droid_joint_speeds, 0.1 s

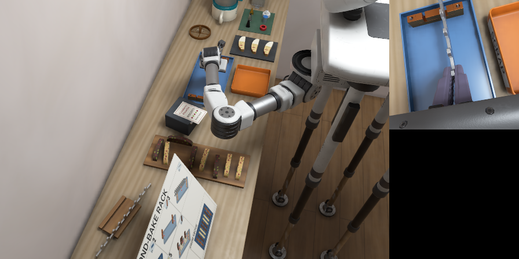R joints -50 94 92 130 79 52 18, 589 -220 935, -3 -57 -82, -100 7 -1, 5. Torso joints 641. Base. Camera 466 1083 2107, 10 -62 -77, -98 -18 2

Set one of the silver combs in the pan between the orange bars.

[-0.16, -0.09, 0.17, 0.02, 0.08, -0.04, 0.18, 1.00, 0.000, 0.000, 0.000, 0.00]
